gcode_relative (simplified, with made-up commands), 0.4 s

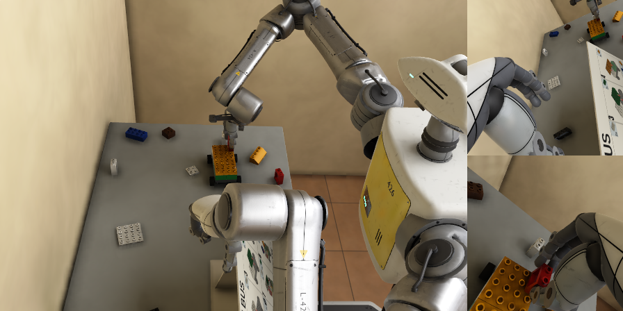R 423 -447 91, 1 0 -100, 7 -100 0, 26, tips 15 28 134, 26 70 135, 7 71 135, -11 47 60. L 479 181 370, 0 0 -100, -45 89 0, 67, tips 12 -9 134, 25 -92 136, 7 -92 135, -11 -43 71. Base. Camera 511 738 1076, -6 -75 -66, -100 3 6

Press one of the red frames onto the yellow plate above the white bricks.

T1 G91 G1 X-0.2 Y-0.5 Z0.0 A0.0 B0.0 C0.0 S29.6
T1 M100 (thumb) -0.7 -13.1 2.7
T1 M100 (index) 0.6 7.1 1.6
T1 M100 (middle) 0.1 6.7 1.6
T2 G91 G1 X0.0 Y0.0 Z0.0 A0.0 B0.0 C0.0 S66.8
